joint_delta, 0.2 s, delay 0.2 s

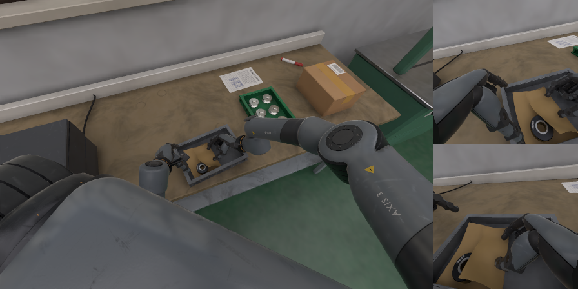R joints 78 -2 -125 46 -154 -23 -51, 450 195 842, -51 43 -74, 72 68 -10, 24, tips 17 18 124, 26 74 125, 6 44 75, -13 40 67. L joints -33 59 -37 129 -29 -62 136, 344 283 910, 35 -26 -90, -54 -84 3, 67, tips 16 11 122, 28 -101 125, 6 -44 75, -13 -41 66. Torso joints 805. Camera 112 28 1543, 47 21 -86, 41 -91 0

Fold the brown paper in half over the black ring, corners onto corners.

R527520505541512511497500t500500499i500500500m500500500r500500501 L470524509495485520528501t500500500i500499500m500500500r500500500
